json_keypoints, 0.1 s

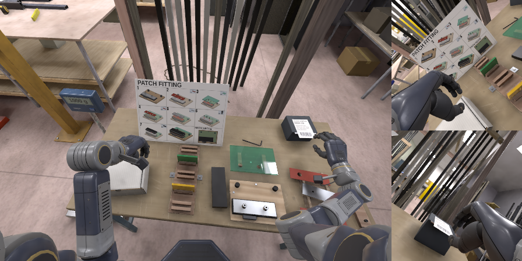R 533 -520 931, 79 -3 -62, 62 -1 79, 26, tips 15 26 124, 21 67 125, 4 67 125, -12 68 122, -28 70 109. L 409 191 1010, 0 1 -100, -97 25 0, 19, tips 15 -30 124, 24 -64 125, 6 -65 125, -10 -40 66, -22 -39 59. Base. Head 0 52. Camera 107 0 1560, 61 0 -79, 0 -100 0
{"right": {"points": [438.7, -517.2, 1004.8, 519.0, -520.0, 912.8, 547.3, -520.6, 948.9], "thumb": [14.8, 26.3, 124.3], "index": [20.8, 67.1, 125.3], "middle": [4.3, 67.2, 125.4], "ring": [-12.2, 67.5, 121.5], "little": [-27.6, 69.8, 109.2]}, "left": {"points": [408.5, 190.1, 1130.2, 389.6, 195.7, 1010.2, 427.6, 185.9, 1010.2], "thumb": [14.7, -30.0, 124.2], "index": [23.9, -63.8, 125.3], "middle": [6.3, -64.6, 125.3], "ring": [-9.8, -40.1, 65.8], "little": [-21.7, -39.2, 59.2]}, "base": [0.0, 0.0, 0.000], "head": [0.000, 0.908]}

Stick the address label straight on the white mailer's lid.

{"right": {"points": [457.6, -515.4, 985.8, 537.6, -518.2, 893.6, 566.2, -519.4, 930.0], "thumb": [14.9, 26.0, 124.4], "index": [20.8, 66.6, 125.1], "middle": [4.3, 67.1, 125.3], "ring": [-12.2, 67.5, 121.6], "little": [-27.5, 69.4, 109.1]}, "left": {"points": [408.9, 190.0, 1130.0, 389.8, 195.5, 1010.1, 428.0, 185.7, 1010.0], "thumb": [14.7, -29.7, 124.2], "index": [23.9, -64.0, 125.3], "middle": [6.2, -64.2, 124.7], "ring": [-9.9, -40.6, 65.0], "little": [-21.0, -39.0, 59.0]}}
